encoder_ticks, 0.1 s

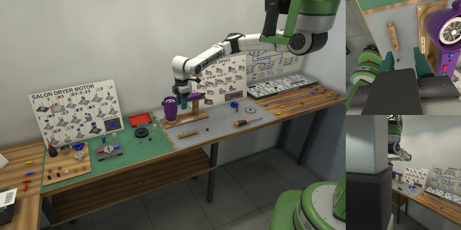R joints 28 76 -100 108 74 -85 26, 813 170 184, 0 0 -100, 82 -57 0, 45. Torso joints 522. Base. Camera 290 1051 793, 46 -70 -55, -84 -53 -3
2368,2916,911,3273,2888,1079,2346,45,522,0,0,2048

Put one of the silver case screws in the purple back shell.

2335,2872,880,3258,2838,1099,2379,23,522,0,0,2048
